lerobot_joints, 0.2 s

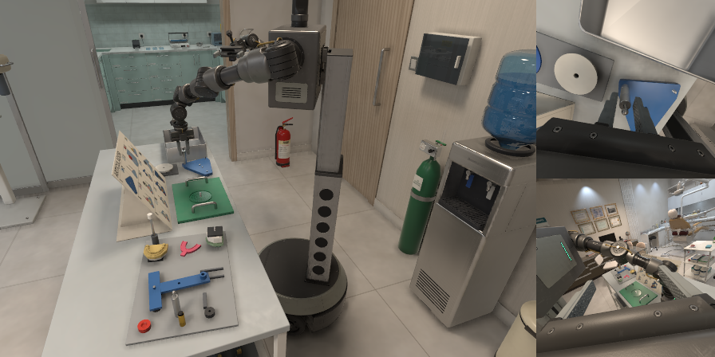R joints 34 60 -10 116 -54 47 -111, 433 -243 514, -2 100 -7, 100 2 -2, 110. L joints 74 -21 -134 23 -59 26 -85, 599 1 86, 0 0 -100, -79 -62 0, 28. Torso joints 892. Base. Camera -125 1345 749, 19 -85 -48, -98 -22 0
{"right_j1.pos": 33.7, "right_j2.pos": 59.7, "right_j3.pos": -10.1, "right_j4.pos": 115.5, "right_j5.pos": -54.1, "right_j6.pos": 47.3, "right_j7.pos": -110.7, "right_grip.pos": 100, "left_j1.pos": 73.8, "left_j2.pos": -20.8, "left_j3.pos": -133.6, "left_j4.pos": 23.0, "left_j5.pos": -58.5, "left_j6.pos": 26.3, "left_j7.pos": -84.7, "left_grip.pos": 25, "t1.pos": 891.8, "forward.pos": 0.0, "left.pos": 0.0, "turn_left.pos": 0.0}

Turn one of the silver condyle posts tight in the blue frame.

{"right_j1.pos": 33.6, "right_j2.pos": 59.8, "right_j3.pos": -10.1, "right_j4.pos": 115.6, "right_j5.pos": -54.0, "right_j6.pos": 47.3, "right_j7.pos": -110.7, "right_grip.pos": 100, "left_j1.pos": 73.2, "left_j2.pos": -21.4, "left_j3.pos": -133.6, "left_j4.pos": 20.9, "left_j5.pos": -59.1, "left_j6.pos": 26.8, "left_j7.pos": -59.0, "left_grip.pos": 25, "t1.pos": 892.4, "forward.pos": 0.0, "left.pos": 0.0, "turn_left.pos": 0.0}
